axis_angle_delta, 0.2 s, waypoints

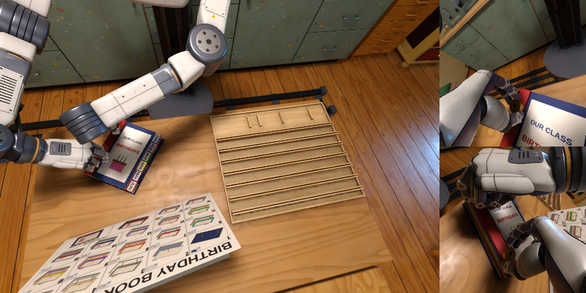R 653 -80 70, 0 1 -100, -33 94 0, 30, tips 15 24 125, 24 69 126, 6 70 125, -10 40 66, -22 39 60. L 537 -53 69, 1 -1 -100, 82 57 0, 17, tips 16 -30 124, 24 -62 125, 6 -62 125, -10 -41 57, -22 -41 52. Base. Camera 815 268 656, -40 3 -92, -11 99 8

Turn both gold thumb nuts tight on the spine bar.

right position: 0.0 0.0 0.0; rotation: -0.60 -0.22 -0.77 0.3; gripper: 3.0; thumb: 0.0 0.0 0.0; index: 0.0 0.0 0.0; middle: 0.0 0.1 0.0; ring: 0.0 0.0 0.0; little: 0.1 0.0 0.0
left position: -0.1 -0.1 0.1; rotation: 0.08 0.08 -0.99 6.5; gripper: 0.2; thumb: -0.1 -1.7 -0.5; index: -0.1 0.8 -0.3; middle: 0.0 0.7 -0.3; ring: 0.0 -0.2 -0.1; little: 0.0 -0.1 -0.1
